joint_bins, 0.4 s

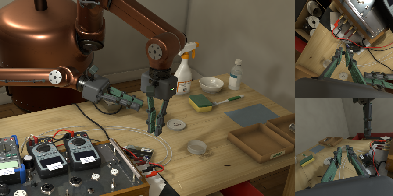R joints 99 0 -64 77 -126 20 23, 435 515 937, 7 98 -17, 100 -7 0, 18. L joints 149 42 126 83 35 71 -90, 572 616 943, 0 0 -100, -34 -94 0, 13. Torso joints 185. Camera 1719 836 1659, -86 -19 -47, -25 97 7

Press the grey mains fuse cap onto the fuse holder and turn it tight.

128 128 128 128 128 128 128 33 103 115 136 94 149 148 90 0 128
